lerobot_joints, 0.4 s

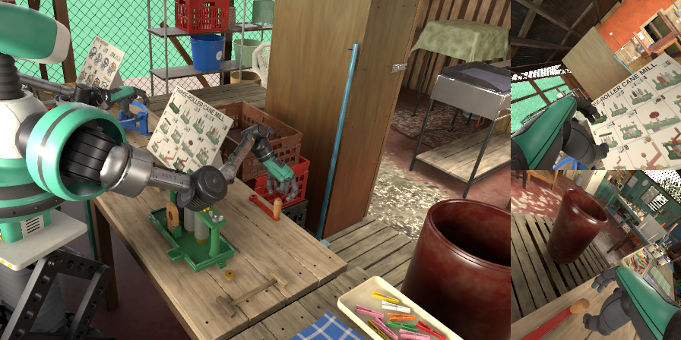R joints 55 29 -35 59 7 -98 89, 600 -416 109, -1 -1 -100, 11 -99 1, 48, tips 15 15 124, 23 78 125, 6 78 125, -10 40 66, -21 39 59. L joints 102 62 -115 113 -3 -35 101, 601 173 253, 60 -16 -78, -76 19 -62, 46, tips 15 -16 124, 23 -78 126, 7 -77 125, -10 -41 66, -21 -39 60. Torso joints 309. Base. Camera -471 -841 840, 78 38 -49, 48 -88 8
{"right_j1.pos": 54.8, "right_j2.pos": 29.4, "right_j3.pos": -34.9, "right_j4.pos": 59.1, "right_j5.pos": 6.9, "right_j6.pos": -98.1, "right_j7.pos": 88.7, "right_grip.pos": 50, "right_thumb_x.pos": 14.9, "right_thumb_y.pos": 15.2, "right_thumb_z.pos": 124.3, "right_index_x.pos": 23.4, "right_index_y.pos": 78.3, "right_index_z.pos": 125.3, "right_middle_x.pos": 6.4, "right_middle_y.pos": 78.2, "right_middle_z.pos": 125.2, "right_ring_x.pos": -9.8, "right_ring_y.pos": 39.9, "right_ring_z.pos": 66.4, "right_little_x.pos": -20.8, "right_little_y.pos": 38.6, "right_little_z.pos": 59.5, "left_j1.pos": 102.3, "left_j2.pos": 61.5, "left_j3.pos": -115.2, "left_j4.pos": 113.3, "left_j5.pos": -2.9, "left_j6.pos": -35.3, "left_j7.pos": 100.8, "left_grip.pos": 48, "left_thumb_x.pos": 15.2, "left_thumb_y.pos": -16.4, "left_thumb_z.pos": 124.3, "left_index_x.pos": 23.4, "left_index_y.pos": -77.7, "left_index_z.pos": 125.5, "left_middle_x.pos": 6.5, "left_middle_y.pos": -77.0, "left_middle_z.pos": 125.5, "left_ring_x.pos": -9.7, "left_ring_y.pos": -40.6, "left_ring_z.pos": 65.9, "left_little_x.pos": -20.9, "left_little_y.pos": -39.3, "left_little_z.pos": 59.7, "t1.pos": 309.1, "forward.pos": 0.0, "left.pos": 0.0, "turn_left.pos": 0.0}

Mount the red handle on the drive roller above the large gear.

{"right_j1.pos": 54.7, "right_j2.pos": 28.9, "right_j3.pos": -35.1, "right_j4.pos": 58.1, "right_j5.pos": 6.7, "right_j6.pos": -97.1, "right_j7.pos": 89.0, "right_grip.pos": 50, "right_thumb_x.pos": 15.0, "right_thumb_y.pos": 15.0, "right_thumb_z.pos": 124.3, "right_index_x.pos": 23.4, "right_index_y.pos": 78.1, "right_index_z.pos": 125.4, "right_middle_x.pos": 6.4, "right_middle_y.pos": 78.5, "right_middle_z.pos": 125.3, "right_ring_x.pos": -9.8, "right_ring_y.pos": 40.2, "right_ring_z.pos": 66.6, "right_little_x.pos": -20.6, "right_little_y.pos": 38.6, "right_little_z.pos": 59.5, "left_j1.pos": 102.2, "left_j2.pos": 61.5, "left_j3.pos": -115.2, "left_j4.pos": 113.3, "left_j5.pos": -2.9, "left_j6.pos": -35.3, "left_j7.pos": 100.9, "left_grip.pos": 48, "left_thumb_x.pos": 15.4, "left_thumb_y.pos": -16.3, "left_thumb_z.pos": 124.8, "left_index_x.pos": 23.4, "left_index_y.pos": -77.5, "left_index_z.pos": 126.0, "left_middle_x.pos": 6.5, "left_middle_y.pos": -77.2, "left_middle_z.pos": 125.5, "left_ring_x.pos": -9.8, "left_ring_y.pos": -40.3, "left_ring_z.pos": 65.1, "left_little_x.pos": -21.3, "left_little_y.pos": -39.1, "left_little_z.pos": 59.3, "t1.pos": 309.2, "forward.pos": -0.1, "left.pos": -0.1, "turn_left.pos": 0.0}
